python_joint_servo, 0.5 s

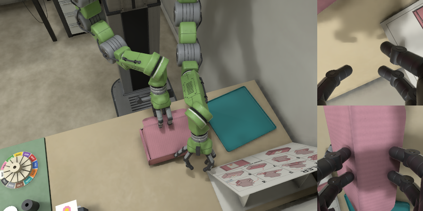R joints -24 -14 68 71 120 137 -31, 519 -39 934, 33 0 -94, -94 0 -33, 47, tips 19 -31 147, 18 32 147, -18 32 147, -18 -31 146. L joints -15 34 16 56 144 95 44, 726 57 861, 45 0 -89, 47 85 24, 108, tips 19 20 147, 18 -104 128, -18 -33 147, -18 19 147. Torso joints 673. Base. Camera 924 -188 1826, -46 15 -88, 30 95 1
right.servo_j([-0.421, -0.240, 1.181, 1.244, 2.099, 2.386, -0.540])
right.gripper.move(0.047)
right.move_thumb(0.019, -0.031, 0.147)
right.move_index(0.018, 0.032, 0.147)
right.move_middle(-0.018, 0.032, 0.147)
right.move_ring(-0.018, -0.031, 0.146)
left.servo_j([-0.260, 0.587, 0.278, 0.983, 2.522, 1.664, 0.762])
left.gripper.move(0.108)
left.move_thumb(0.019, 0.020, 0.147)
left.move_index(0.018, -0.104, 0.128)
left.move_middle(-0.018, -0.033, 0.147)
left.move_ring(-0.018, 0.019, 0.147)
torso.move(0.673)
base.move(0.000, 0.000, 0.000)

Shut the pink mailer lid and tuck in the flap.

right.servo_j([-0.388, -0.118, 1.058, 1.172, 2.182, 2.297, -0.493])
right.gripper.move(0.046)
right.move_index(0.018, 0.031, 0.147)
right.move_middle(-0.018, 0.030, 0.147)
left.servo_j([-0.259, 0.591, 0.275, 0.980, 2.523, 1.663, 0.762])
left.gripper.move(0.109)
left.move_index(0.018, -0.104, 0.127)
left.move_ring(-0.018, 0.020, 0.147)
